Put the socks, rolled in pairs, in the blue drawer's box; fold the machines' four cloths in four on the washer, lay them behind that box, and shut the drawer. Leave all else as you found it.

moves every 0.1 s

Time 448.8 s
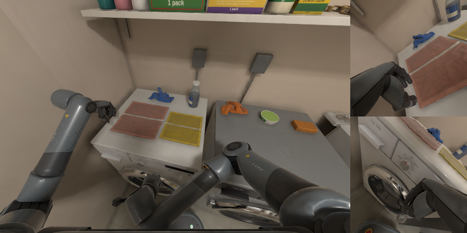C546 R471657282498599483510517598000t517538624i524555624m506555625r487556621e555598293 L411613357500600500485500401031t517477623i526429625m506430624r485429621e397605254 E500546

R501466510495500500500e508489508
R503466511496500500500e507488509
R503466511496500500500e508489508
R503467511496500500500e507489507
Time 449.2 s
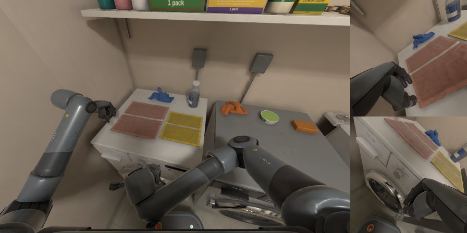C546 R472644286497597477510523597000t517538624i524555624m506555625r487556621e559593296 L411613357500600500485500401031t517477623i526429625m506430624r485429621e397605254 E500546

R502467512496500500500e504481512 L500500501
R503470515497499500500e505468519 L501501503
R504472519498499500500t500495500i500505500m500505500r500504500e507465518 L502501508500499500500
R504476526500499500500t500490500i501510500m500510500r499509500e509473512 L504501514500498500500
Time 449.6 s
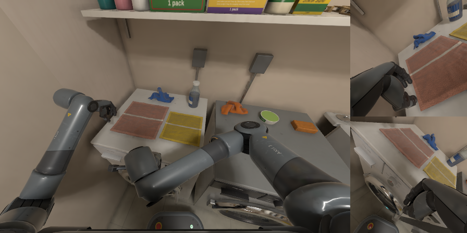C546 R473629294497596473509528596004t517536624i524557624m506557625r486557621e561581303 L412614360500600500486500401031t517477623i526429625m506430624r485429621e397605256 E500546

R505481531502499500500t500485500i501515500m500512499r499510500e510481507 L505501519500497500500
R505485535503498500500m500512500r499509500 L506502522500497500500
R505487537504498500500m500507500r499508500 L506502524500497500500
R505488539504498500500 L507503525500496500500
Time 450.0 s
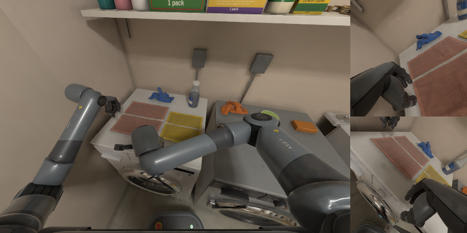C546 R476623310498597477506523597030t517523624i526571624m506570624r485569621e566574305 L414614370500600500491500400031t517477623i526429625m506430624r485429621e400603264 E500546

R505490540504498500500 L506503526501496500500
R503494540504498500500 L506503526501496500500
R502497541504498500500e506489502 L506502525500496501500
R502498542504497500500e503490502 L507502525500497501500
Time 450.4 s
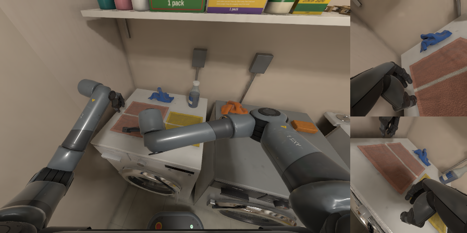C546 R477620328499598482503518598031t517523624i526571624m506570624r485571621e568570306 L417616381500600499497499400031t517477623i526429625m506430624r485429621e404601273 E500546

R502499543504497500500e502492502 L506502525501497500500
R501499543504498501500e500493502 L506503525501496500500
R501499543504498501500e498494502 L506502525500496500500
R501500542504498501500e496495502 L507502525500496500500
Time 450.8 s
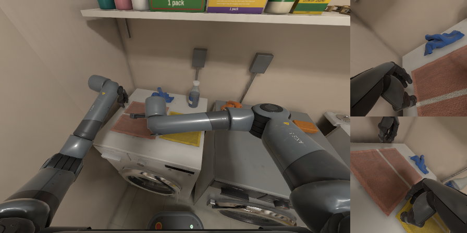C546 R478620345500599487499513599031t517523624i526571624m506570624r485571621e568566307 L419617391500600499502499400031t517477623i526429625m506430624r485429621e409597282 E500546

R501500542504498501500 L506502525501496500500
R501499543504498500500 L506502525501497500500
R501499543504497500500 L506503525500497500500
R501500542504497501500 L506505525500497501500
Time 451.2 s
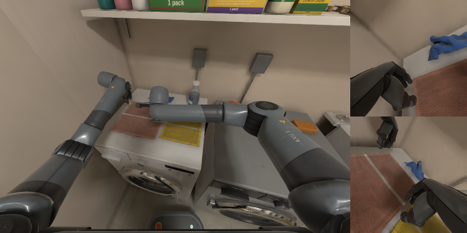C546 R479620366500600492495508600031t517523624i526571624m506570624r485571621e565565308 L422618404500600499508499400031t517477623i526429625m506430624r485429621e416591291 E500546

R501500543504498501500e488496502 L506507525501497501500
R501499543504498501500e484495503 L506510524501498500500
R501500541504498500500e482497502 L506513522
R501502539504498500500e480499501 L506515522
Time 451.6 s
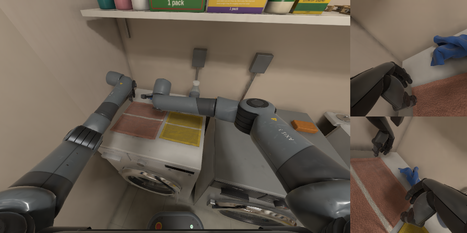C546 R479620385500600497492503600031t517523624i526571624m506570624r485571621e558563309 L425623414500600499510499400031t517477623i526429625m506430624r485429621e424583300 E500546

R501505536503498501500 L505513518
R502509532 L502506509
R502513528 L501502502
R500515524501500500500
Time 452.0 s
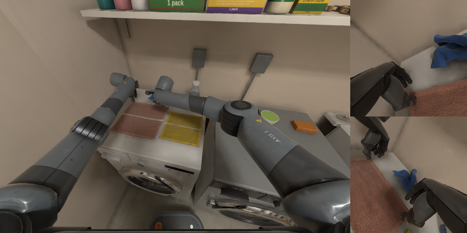C546 R481625399500600499490501600031t517523624i526571624m506570624r485571621e547564309 L426626418500600500510500400031t517477623i526429625m506430624r485429621e431577304 E500546

R500514518
R500509509501500500500
hold
hold
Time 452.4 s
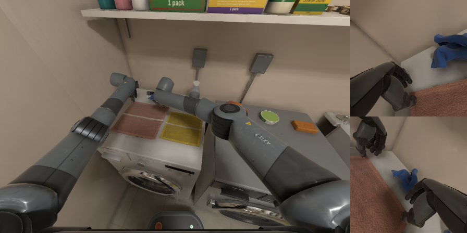C546 R481628402500600499490501599031t517523624i526571624m506570624r485571621e539566307 L426626418500600500510500400031t517477623i526429625m506430624r485429621e431577304 E500546

hold
R500500500
hold
R500504499 L500504499
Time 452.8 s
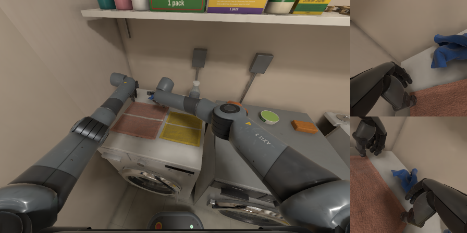C546 R481628403500600500490500600031t517523624i526571624m506570624r485571621e539566307 L426626418500600500510500400031t517477623i526429625m506430624r485429621e431577304 E500546

R501509497 L500509497
R501512496 L500511495
R501512497 L499512495
R500509498 L499509497
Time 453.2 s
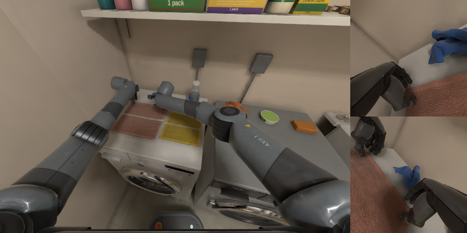C546 R481632401500600500490500600031t517523624i526571624m506570624r485571621e540568307 L426630416500600500510500400031t517477623i526429625m506430624r485429621e430581302 E500546

R500506499 L500506499
R500504499 L500505500
R501504499 L500504500
R500504500 L500503500
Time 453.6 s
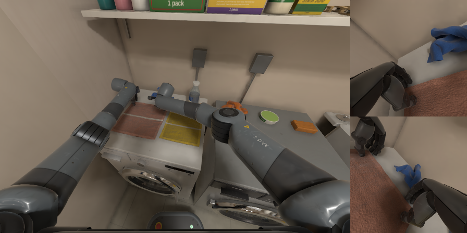C545 R481634401500600500490500599030t517524623i526571624m506570624r485571621e539569307 L426633416500600500510500400031t517477623i526429625m506430624r485429621e430581303 E500546

hold
Lt500501501
hold
Rt500501500i500499500m500499500r500498500 Lt500500501i500502500m500501500r500502500
R500504499t500503500r500495500 L500503499t500498500r501506500
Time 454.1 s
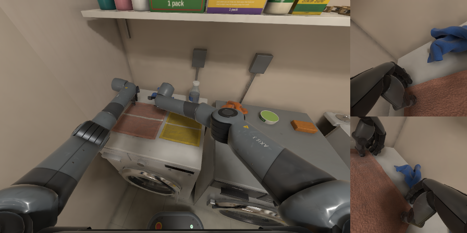C545 R481634401500600499490501599030t517524623i526571624m506570624r485570621e539569307 L426632416500600500510500400029t517476624i526430625m506430624r485430621e430581303 E500546

R501504498t500510498i500496499m500498499 L500503498t501490498i499507499m500503500r501507500
R501504498t502519495i499491498m500495498r500496500 L500503498t502481495i499511497m500506499
R501503499t503528490i499485496m500492497 L500503498t503475492i499515496m500508498r500503500
R501503499t503525490i499486496m500492498r500498500 Lt503476491i499514495m500508497r500503500
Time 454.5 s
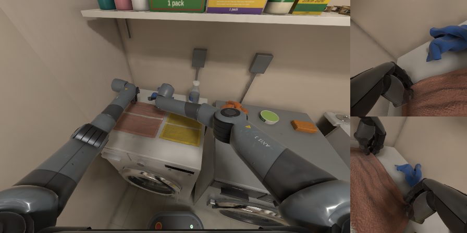C546 R481635400500600499490501600002t518544618i525561622m506564622r486565621e541570306 L426633415500600500510500400003t518458619i525441622m506437623r486436621e429583301 E500546

R500501498t502516494i499490497m500493499r500497500 L500501498t502483493i499511497m500507498r500504500
R500500497t502512495i499489497m500495499r500496500 L500500497m500506499
R501500497t502512495i499488496m500495499r500496500 L500500497t502485494i499512496r500503500
R501501497t502513494i499486496m500494499r500496500 L500501497t502483492i499514495m500506498r500503500
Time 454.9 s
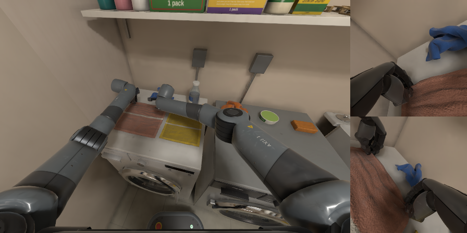C546 R481635399500600500490500599000t518546618i525561623m506561622r486562621e543570307 L426633414500600500510500400000t518457620i525441623m506440623r486440621e428584300 E500546

R501501498t502514494m500494499r500497500 L500501497t502482492m500507498r500504500
R500501498i499485495m500494498r500497500 L500501497i499515495
R500501497t502515493i499485495m500493498r500497500 Lt502481491i499516494
R500501497t502516492i499484494 L500501498t502480491i499517494m500508497r500502500
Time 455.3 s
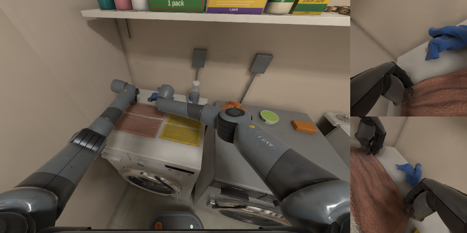C546 R482635398500600500490500600000t518547619i525561624m506559623r486557621e544570307 L426633413500600500510500400000t518457620i525441624m506441624r487444621e427586299 E500546

R500502497m500492497r500498500 L500501497
Rt502517492i499484494e503497501 Lm500508497
Rr500499500 Lt503479490i499518493m500509497r500501500
Ri499483494r500499500 Lr500501500
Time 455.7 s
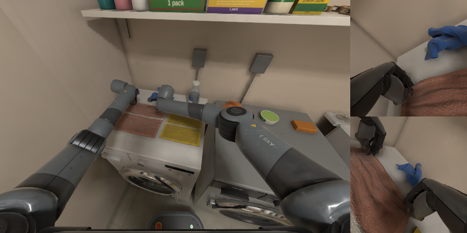C546 R481634398499600500490500600000t518548619i525560624m506559624r487556621e546569308 L426633412500600500510500400000t518457621i525441624m506442624r487446621e426587298 E500546

Rm500492497r500499500 Lt503478489
Rt503517491r500499500 Lm500509496r500502500
Ri499482493m500491496r500499500 Li498518492
Rt503518491r500499500
hold
Rm500491496r500499500
hold
hold
hold
hold
Rm500490496
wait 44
R500496495 L498496496
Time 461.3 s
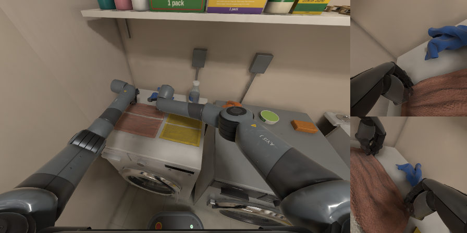C546 R481634397500600500490500600000t518548619i525560625m506558624r487554621e546569307 L426632412500600500510500400000t518457621i525441624m506442624r487448621e426587298 E500546

R499490491 L497490492
R498486489t503518491i499483493r500499500 L497485489
R497483488m500491496 L497483488
R497482487502500499500 L497483487502500499500
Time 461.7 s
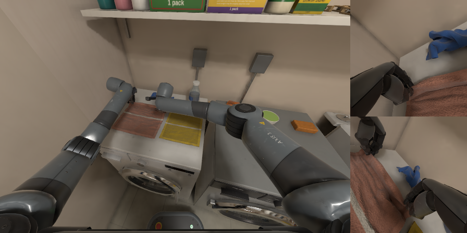C546 R480628392500600500490500600000t518551618i524557624m506557624r487553621e551567308 L425626407500600501510500400000t518457621i525441624m506442624r487448621e421590294 E500546

R497483486504500499500r500499500 L497482487504500499500
R497484485506500498500t503516491 L496483486505500499500
R497483485506500498500i499484493 L496482485506500498500
R496484484506500498500 L496484484507500498500
